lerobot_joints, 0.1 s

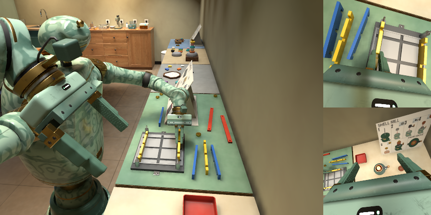R joints 32 94 32 116 -126 123 -15, 395 -448 441, 68 -2 -73, -1 -100 2, 110. L joints 71 45 -72 102 -107 72 -62, 495 101 62, 2 -61 -79, -100 -1 -2, 9. Torso joints 280. Base. Camera 513 -732 652, -10 89 -45, 99 11 -2
{"right_j1.pos": 32.2, "right_j2.pos": 93.6, "right_j3.pos": 31.8, "right_j4.pos": 115.9, "right_j5.pos": -125.7, "right_j6.pos": 122.8, "right_j7.pos": -14.9, "right_grip.pos": 100, "left_j1.pos": 71.1, "left_j2.pos": 45.0, "left_j3.pos": -71.7, "left_j4.pos": 101.9, "left_j5.pos": -106.5, "left_j6.pos": 71.7, "left_j7.pos": -62.2, "left_grip.pos": 9, "t1.pos": 279.5, "forward.pos": 0.0, "left.pos": 0.0, "turn_left.pos": 0.0}

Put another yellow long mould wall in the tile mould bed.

{"right_j1.pos": 32.2, "right_j2.pos": 93.6, "right_j3.pos": 31.8, "right_j4.pos": 116.0, "right_j5.pos": -125.7, "right_j6.pos": 122.9, "right_j7.pos": -14.9, "right_grip.pos": 100, "left_j1.pos": 69.6, "left_j2.pos": 45.5, "left_j3.pos": -72.0, "left_j4.pos": 102.6, "left_j5.pos": -106.7, "left_j6.pos": 70.8, "left_j7.pos": -61.9, "left_grip.pos": 0, "t1.pos": 279.5, "forward.pos": 0.0, "left.pos": 0.0, "turn_left.pos": 0.0}
